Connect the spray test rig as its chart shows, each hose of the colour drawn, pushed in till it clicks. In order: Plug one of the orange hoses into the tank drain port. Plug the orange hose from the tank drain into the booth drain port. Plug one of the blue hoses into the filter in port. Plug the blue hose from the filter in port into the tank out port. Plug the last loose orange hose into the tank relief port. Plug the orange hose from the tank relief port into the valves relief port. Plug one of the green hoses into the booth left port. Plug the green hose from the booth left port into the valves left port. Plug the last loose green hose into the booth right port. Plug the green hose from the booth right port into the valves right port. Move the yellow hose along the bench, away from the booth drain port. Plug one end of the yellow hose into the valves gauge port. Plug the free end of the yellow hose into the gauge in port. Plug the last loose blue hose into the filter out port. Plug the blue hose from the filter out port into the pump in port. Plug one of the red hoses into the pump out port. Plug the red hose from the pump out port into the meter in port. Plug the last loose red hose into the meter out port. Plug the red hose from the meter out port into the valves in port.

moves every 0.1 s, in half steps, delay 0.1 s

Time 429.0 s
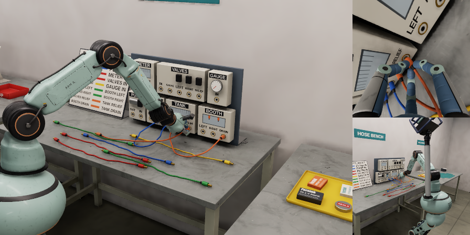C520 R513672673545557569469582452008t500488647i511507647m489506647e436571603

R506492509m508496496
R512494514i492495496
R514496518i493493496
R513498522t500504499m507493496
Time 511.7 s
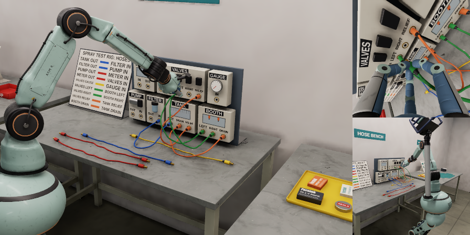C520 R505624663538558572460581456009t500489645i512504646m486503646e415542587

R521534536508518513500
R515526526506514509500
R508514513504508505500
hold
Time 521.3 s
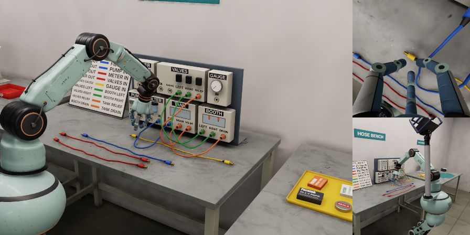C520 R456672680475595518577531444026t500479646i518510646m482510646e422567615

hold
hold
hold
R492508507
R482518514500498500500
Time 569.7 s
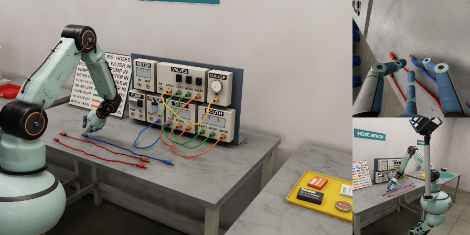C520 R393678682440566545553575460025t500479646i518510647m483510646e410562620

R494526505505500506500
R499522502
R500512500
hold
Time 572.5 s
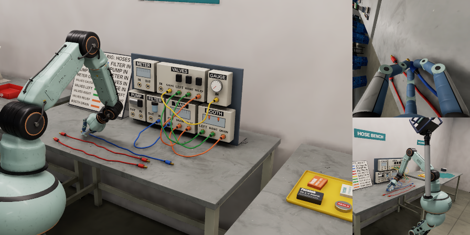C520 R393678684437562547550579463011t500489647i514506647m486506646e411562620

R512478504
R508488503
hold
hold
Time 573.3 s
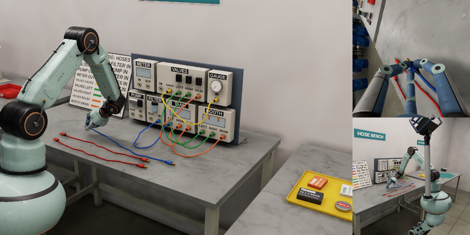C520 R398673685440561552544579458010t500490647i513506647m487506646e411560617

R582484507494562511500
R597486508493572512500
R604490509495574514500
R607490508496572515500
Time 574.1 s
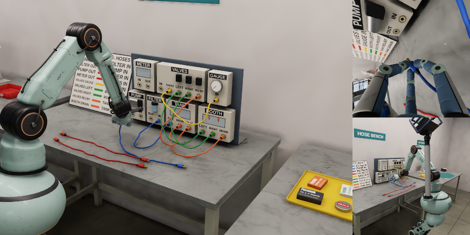C520 R443668689499557582470578446011t500488647i513506647m487506646e416556609

R591504522504560515500
R570510533505548514500
R547514541506536512500
R531514539506526509500
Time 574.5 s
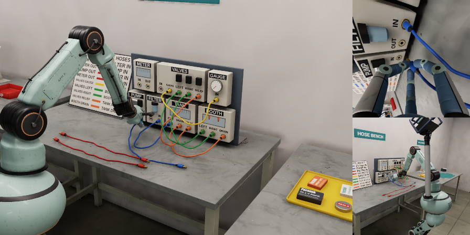C520 R460670696522555580444575464011t500488647i514506647m487506646e417561613

R518512529505518506500
R508506516
R502502507502504501500
hold
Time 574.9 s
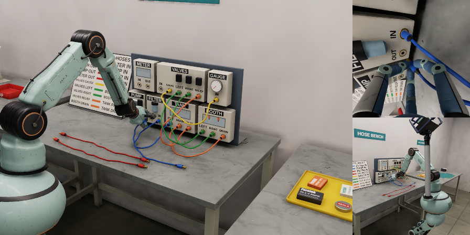C520 R463671700527554580439573471011t500488647i514506647m487506646e417564616

hold
R508500509497498500500
R517498518496498502500
R519496522
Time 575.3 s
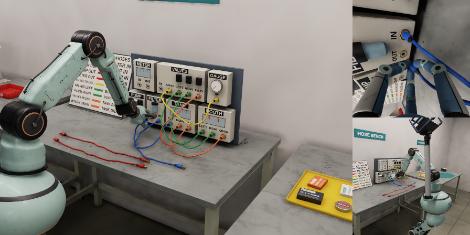C520 R464671702526556579438573469011t500488647i514506647m487506646e418564616

R515498519
R508502519
R504504518
R505498516497502500500
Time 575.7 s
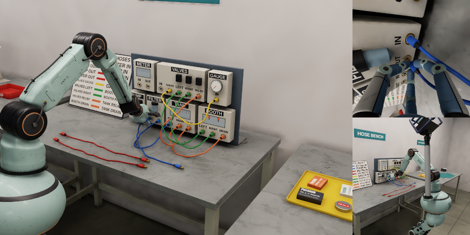C520 R467671706526556579438572469011t500488647i514506647m487506646e418566618

R506494512497504500500
R503496510505510496500
R500502507514514491500
R502506504517504488500
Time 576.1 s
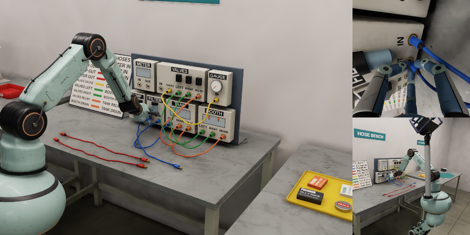C520 R467671707532553579438575475012t500488647i514508647m488507646e417567619

R506506502516490489500
R508500503504484498500
R509496504494484505500
R507496508494496505500
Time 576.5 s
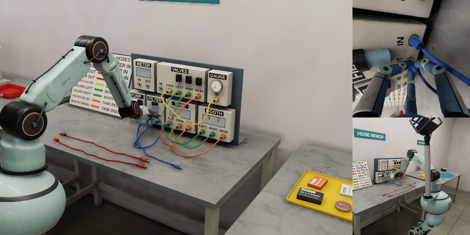C520 R467671707526550583442577472012t500488647i514509647m488506646e420569618

R502498507497508500500
R501498506498510499500
R500500503
hold
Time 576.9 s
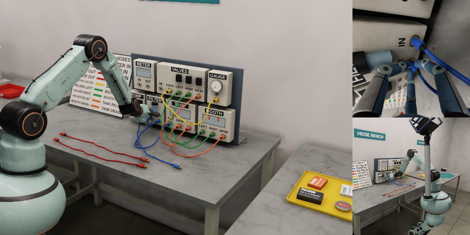C520 R468671707530551581440576474012t500488647i514509647m488506646e418568619

hold
Rt500496499i500499499m498502501
Rm497503501
hold
Rt500498500m498503501
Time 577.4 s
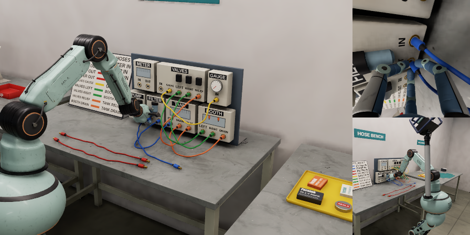C520 R468671708530551581440576474016t500485646i515509647m486507646e418568619

R500502497500498500500i498499500
R496504492500496500500t500498501m501500500
R492506487499496502500m501499500
R491506483498494503500i498500499
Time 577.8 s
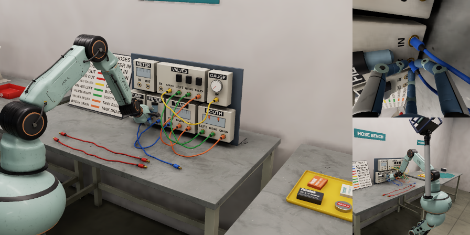C520 R467672707528551581441576473018t500484647i515507647m485509647e419568619

R494506485m502499499
Rt500501500
R498502499500498500500
Ri500501500
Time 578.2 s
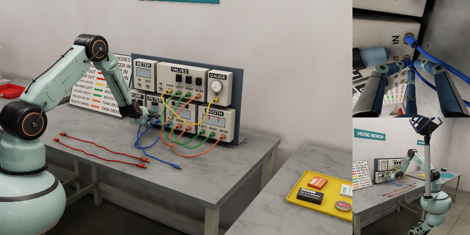C520 R466672704526552581441575471015t500484647i513507646m486508646e419568618

hold
R501500498t500506500i497498501m504498501
hold
Rm504498500
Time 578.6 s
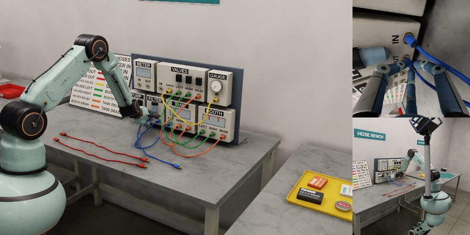C520 R466673704525552581441575470011t500487647i511507647m488507647e419568618

Rt500502499i499499499m502499499
Rt500507497i493495496m508495496
Rt500508496i491494495m510494495
R500498503t500509496i490494495m511493494
R502494507t500509496i490494495m511493494
R507492510t500510495i489493493m512493493
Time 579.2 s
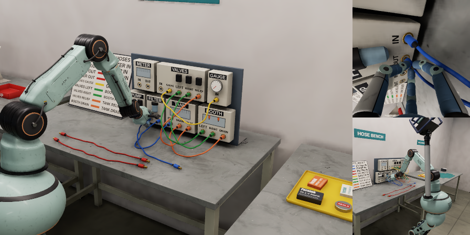C520 R466672705525552581441575470007t500490647i510506647m489507647e419567618

R512494514i488492493m513492492
R514496518t500510495i487491492m514491492
R515498524t500504498i492494496m508493496
R512496524
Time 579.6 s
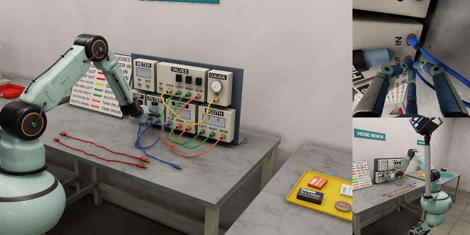C520 R467671706525553581441575470006t500493645i510508647m490508647e420568618

R509494517
R509498517
R509502517i492492496m508492495
R504504511
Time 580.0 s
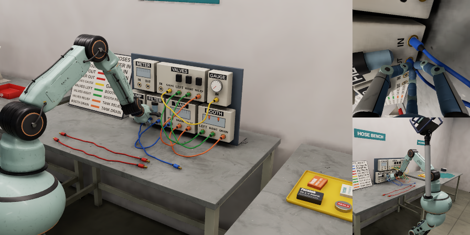C520 R468671706525553581440574469007t500494645i510509647m490510647e420568618

R498504499
R495502494
hold
Rt500505497i491494495m510494495
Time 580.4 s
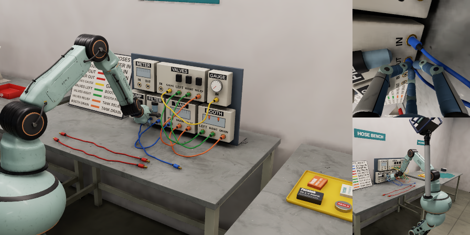C520 R467672706525552581441575470006t500491646i510506647m489506647e420568618

R498500499t500506497i490494494m511494495
Rm510495495
Rt500505498i491496495m508496496
Rt500498500i498500498m502500498
Rt500490501i505505500m495505500
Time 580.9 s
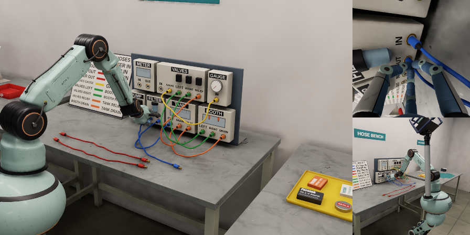C520 R467671705525552581441575470004t500491646i510504646m490504646e419568618

Rt500488500i508506500m492506500
Rt500489501i508507501m491507501
Rt500495500i508506501m494504501
Rm498501500
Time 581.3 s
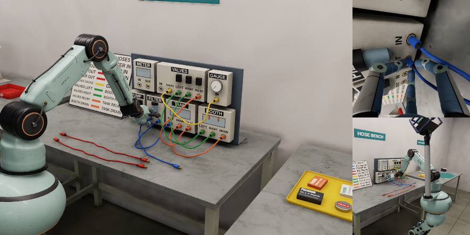C520 R467672706525552581441575470025t500479647i517510646m482510647e419568618

Ri504503500
hold
Ri502501500
R498494496
R494482488i500500501
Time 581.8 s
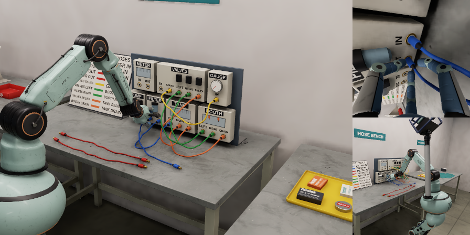C520 R466671705525552581441575470027t500479646i520512646m482510646e419567618

R483466472496502505500i500499501
R469456454492506511500
R463454437485512516500i498498500
R464460422480518520500
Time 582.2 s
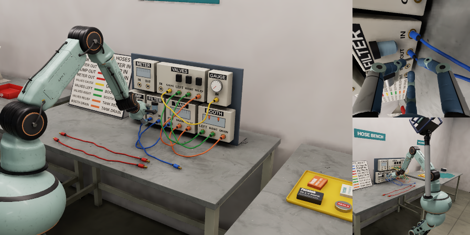C520 R461663696525559577434569469027t500479646i520511647m482510646e413555610

R469468409476524522500
R475478398475530523500
R483486394474534521500
R485490391474536518500
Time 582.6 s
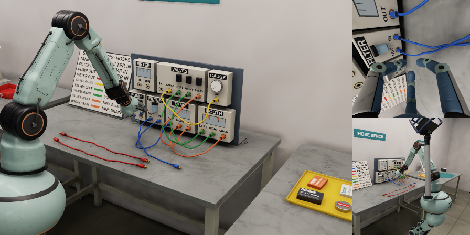C520 R455658674529575560418552475026t500479646i518511647m482510646e404542598

R492492388478540516500
R502496388484542515500
R515504394480546513500
R532508399468550509500
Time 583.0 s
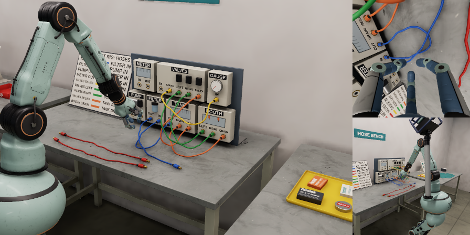C520 R456658649536585539409540496026t500479646i518511647m482510646e398535589

R548512411465552503500
R565518421469554501500
R579524429474556498500
R585528434478556493500
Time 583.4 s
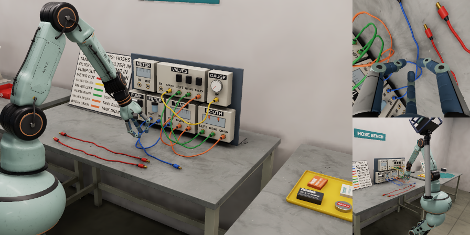C520 R469662630542591504411540524026t500479646i518511647m482510646e403538591

R590528438478554489500
R590530441478552486500
R584534446479548481500
R572540452479542481500
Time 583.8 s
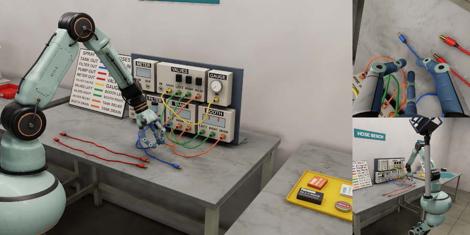C520 R488668616545585474429552548026t500479646i518510647m482510646e416549599

R553540463482532484500
R533534477487520488500
R516522489492510494500
hold
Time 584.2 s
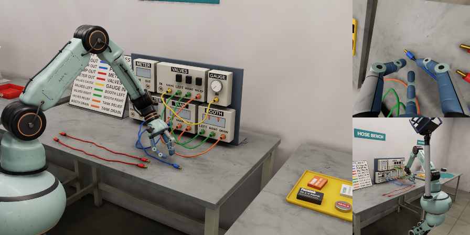C520 R496675610546578458442562553026t500479646i518510647m482510646e424559605

hold
R500500500
hold
R504502498498500496500
R506506495495502494500
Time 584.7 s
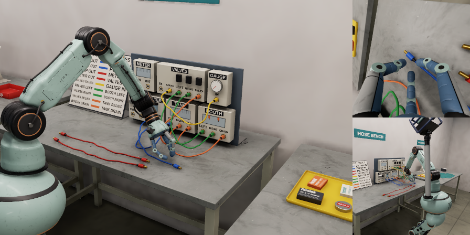C520 R496675610546578457443563553026t500479646i518510647m482510646e424559605

R513510490492502491500
R519512485487502488500
R523516483485504484500
R523520483483504482500
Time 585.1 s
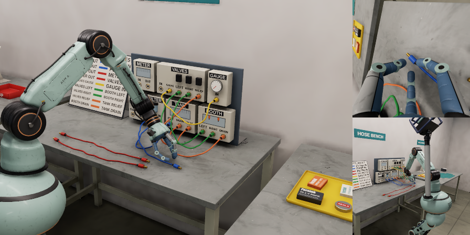C520 R499677607551570451449571549026t500479646i518510647m482510646e427565608

R518522486488502486500
R509524492493500492500
R504524495495500496500
R501520498
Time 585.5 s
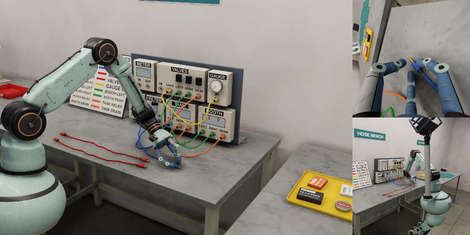C520 R503682604556562445456578544026t500479646i518510647m482510646e430572611

R500512500
R500508500
Ri499503500m500503501
hold
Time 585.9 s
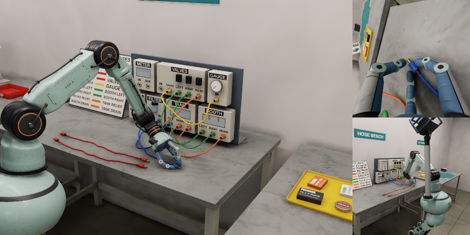C520 R503683605556561444457579543024t500479646i518507646m482507646e431573612

Ri499505500m500504501
Rt500509500i485495496m515494495
Ri484494495
Ri488495496m512495496
Ri490499496m511499496
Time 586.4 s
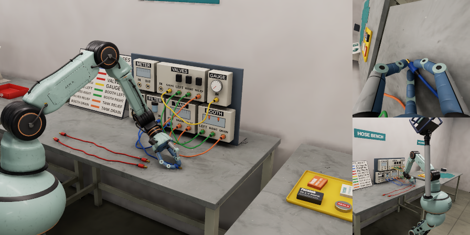C520 R503684604556561444456579543012t500486647i514504646m487504645e431573612

Rt500505499i490500496
Rt500506499
Rt500508498
hold
Rt500501499
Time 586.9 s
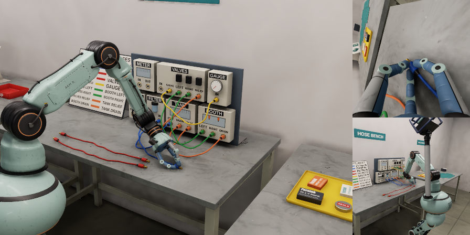C520 R503684604556561444457579543012t500488647i514506646m487505646e431573612

Rt500500498
Rt500500497
Rt500501497
Rt500503497
R500500500t500503499
R500496500
R500490500
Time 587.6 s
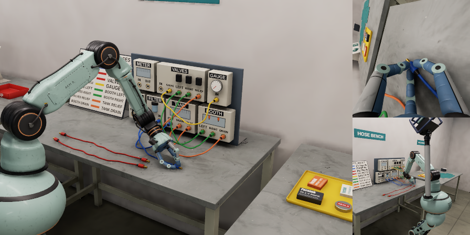C520 R503684604556561444456579543011t500489645i514506646m487505646e431573611

R500482500
R498472503
R496462512
R494460515
